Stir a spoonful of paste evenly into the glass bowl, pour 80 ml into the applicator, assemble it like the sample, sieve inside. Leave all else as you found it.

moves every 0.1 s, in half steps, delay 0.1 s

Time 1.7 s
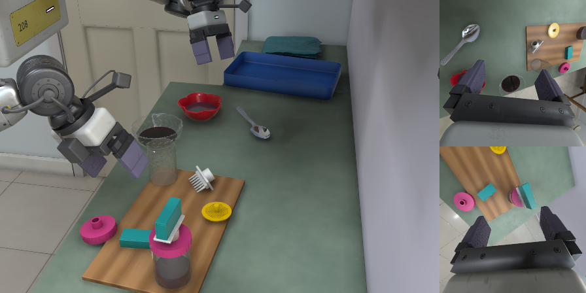C532 R460615411546588513579467448094e365595378 L499613525523590463448479417094e473601617

hold
B495500500
B483500500
B471500500
B467500500
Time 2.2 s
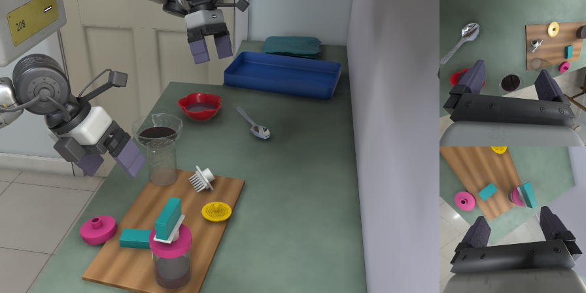C532 R457614412546588513579467448094e363595378 L496613526523590463448479417094e471601617

B475500500
hold
hold
hold
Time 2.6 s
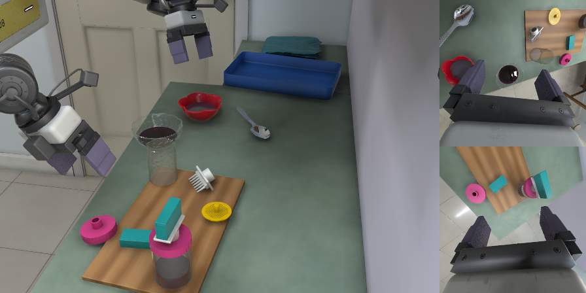C532 R447615414545588513579467448094e353595380 L486613527523590463448479417094e461601619

hold
hold
hold
hold
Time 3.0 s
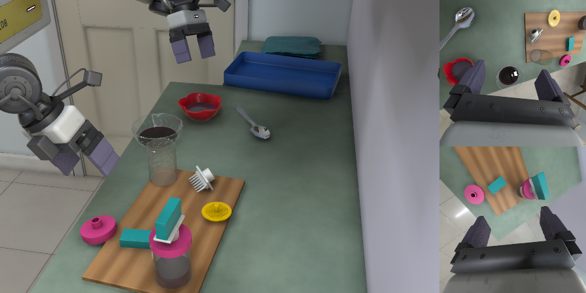C532 R448615414545588513579467448094e353595380 L487613527523590463448479417094e462601619

hold
hold
hold
hold
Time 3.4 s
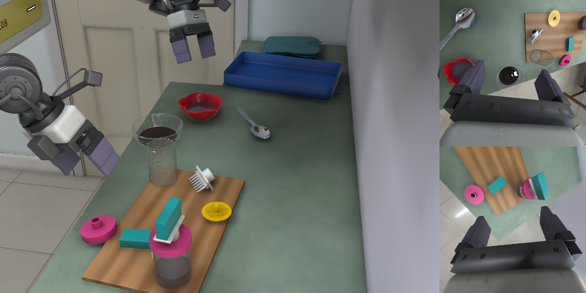C532 R448615414546588513579467448094e353595380 L487613527523590463448479417094e461601619

L502500501499498502500
L502502501499494504500
L502504501496490505500
L502504501496486507500e499498502
L504506501495482509500
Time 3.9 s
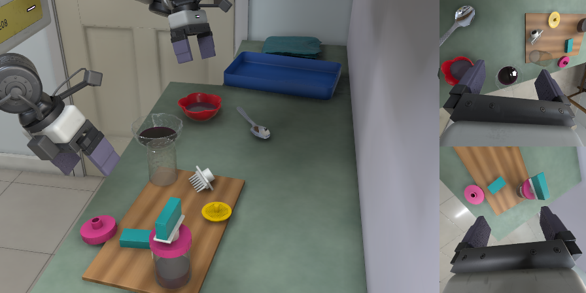C532 R448615414546588513579467448094e353595380 L487613527522590463451477416094e461602619

L506506502495478509500e501496502
L506508502495474511500
L506508502493472515500e501496502
L508510502493468517500e501494504
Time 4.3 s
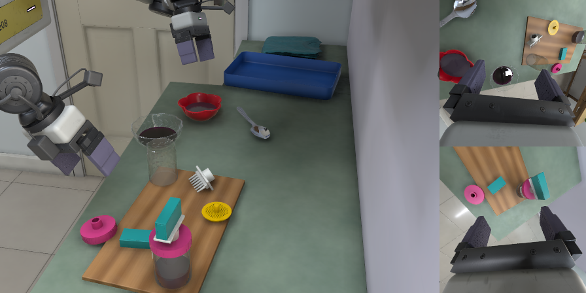C532 R448615414546588513579467448094e353596380 L488615528522590463466471410094e461601619

L510512503492464519500e501494504
L508512502492462519500e499498504
L510514503492458521500e499498504
L511514503489454522500e499498504
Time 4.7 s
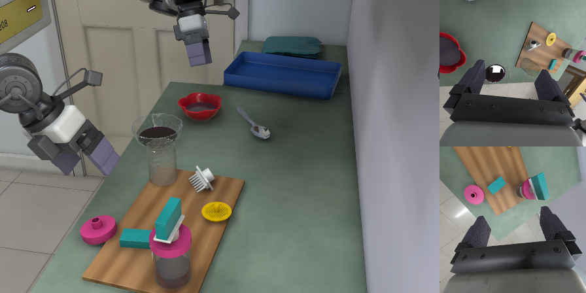C532 R448615414546588513579467448094e353596380 L490617528519591463493464407094e461601620

L511514503489450524500e498498506
L511516505491448524500e499498504
L511516505490446526500e499496504
L513518506489444528500e498498506
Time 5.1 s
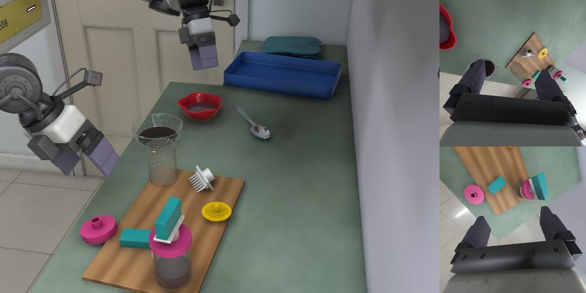C532 R448615414546588513579467448094e353595380 L492620529517591463532459414094e461600621

L515518507489440528500e498498506
L515518507489438528500e498498506
L514520508489436530500e498496506
L514520508491434531500e498496506
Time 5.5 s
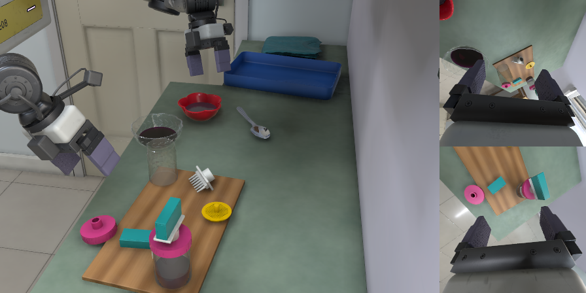C532 R448615414546588513579467448094e353595380 L495624530514592462575465444094e461600622

L516520511490430533500e498496506
L517520511490428533500e498496506
L517522511490428533500e498498508
L517522511490428533500e498498506
